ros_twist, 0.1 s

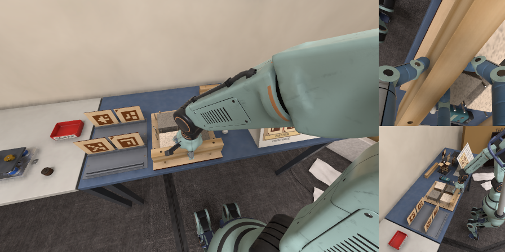R 322 144 115, 17 1 -99, 99 -1 17, 46, tips 0 -26 149, 27 20 147, -26 20 147. Base. Head -12 53. Camera 49 195 627, 60 -12 -79, -20 -98 0

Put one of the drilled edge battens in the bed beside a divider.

twist: {linear: {x: 0.002, y: 0.000, z: -0.046}, angular: {x: 0.00, y: 0.00, z: 0.00}}
gripper: {position: 0.031}
thumb: {thumb_x: 0.000, thumb_y: 0.000, thumb_z: 0.000}
index: {index_x: 0.000, index_y: 0.000, index_z: 0.000}
middle: {middle_x: 0.000, middle_y: 0.000, middle_z: 0.000}
cmd_vel: {linear: {x: 0.000, y: 0.000}, angular: {z: 0.00}}
head: {pan: 0.00, tilt: 0.00}
